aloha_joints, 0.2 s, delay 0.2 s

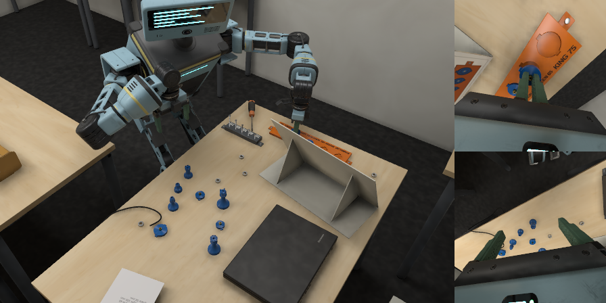R joints 122 49 -56 130 -69 115 -95, 372 -215 959, 0 0 -100, -2 100 0, 110. L joints 126 48 -95 95 -89 86 -96, 560 272 794, 0 0 -100, -60 80 0, 9. Torso joints 284. Base. Camera 1389 -776 1898, -56 46 -69, 62 78 0
[2.203, 0.831, -1.656, 1.657, -1.555, 1.502, -1.669, 0.08, 2.138, 0.849, -0.978, 2.269, -1.206, 2.011, -1.666, 1.00, 0.284, 0.000, 0.000, 0.000]

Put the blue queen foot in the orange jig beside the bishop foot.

[2.195, 0.830, -1.658, 1.656, -1.563, 1.494, -1.670, 0.00, 2.138, 0.848, -0.978, 2.268, -1.206, 2.011, -1.666, 1.00, 0.284, 0.000, 0.000, 0.000]
